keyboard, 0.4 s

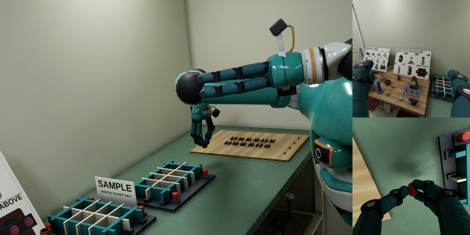R 48 497 1505, 1 100 0, -69 1 -72, 5, tips 0 -12 144, 12 10 146, -12 11 146. L 51 134 734, -98 7 21, 21 8 97, 126, tips 0 75 145, 12 -74 147, -12 -74 147. Base. Camera 1394, -3 25 97, 99 11 0

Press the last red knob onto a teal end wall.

R> a91 s27 e8 x5
